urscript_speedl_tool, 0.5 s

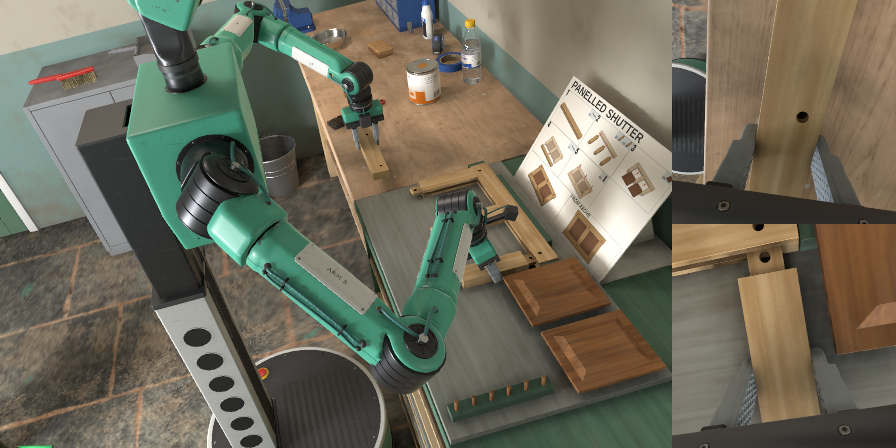R 181 955 921, 33 94 7, 20 0 -98, 44. L -72 917 1454, 0 100 0, 98 0 19, 45. Base. Camera 1870, -11 64 76, 98 18 0

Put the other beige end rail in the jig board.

speedl(in_tool([0.043, -0.001, 0.015, 0.00, 0.00, 0.00]), a=5) # right
rq_move(175) # right
speedl(in_tool([0.000, 0.000, 0.000, 0.00, 0.00, 0.00]), a=5) # left
rq_move(175) # left
set_base([0.000, 0.000, 0.000])
